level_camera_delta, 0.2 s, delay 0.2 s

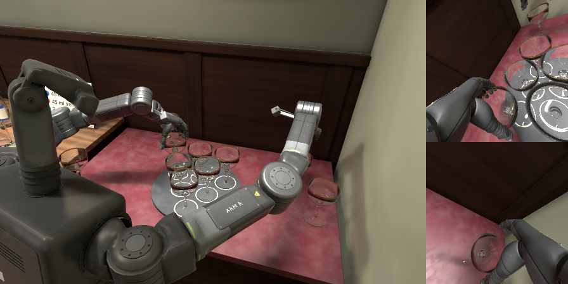R 323 566 841, 0 100 0, 48 0 88, 96, tips 15 -19 120, 21 113 120, 3 113 122, -13 113 118, -28 110 98. L -144 576 901, 0 100 0, -75 0 -66, 93, tips 15 9 124, 21 -98 125, 4 -99 125, -13 -93 121, -28 -93 108. Base. Camera 742, 0 54 84, 100 -1 0

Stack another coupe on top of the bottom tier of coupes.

R502519501t500500500i500500500m500500500r500500500l500500500 L503511496500500500485t500487503i500508501m500504500r500501500l500500500 B500500500
